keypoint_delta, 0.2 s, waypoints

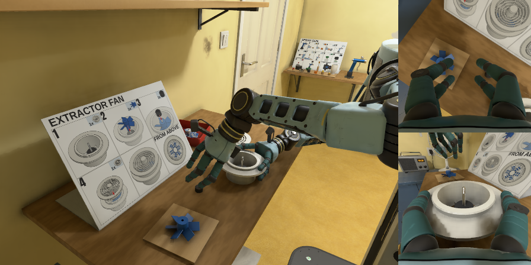R 164 477 734, -80 11 -58, -59 -1 81, 112, tips 20 -68 130, 19 71 129, -19 70 130, -19 -70 129. L 2 396 555, -53 85 0, 0 -1 100, 39, tips 19 28 131, 19 -27 131, -19 -27 131, -19 28 131. Base. Camera 520, 1 45 89, 100 -2 0

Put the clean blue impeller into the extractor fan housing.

R500504500500501500500502500t498500500i500500500m500501500r500500500 L475524453493498481503497491t500501500i500500500m500500500r500500500 B500500500
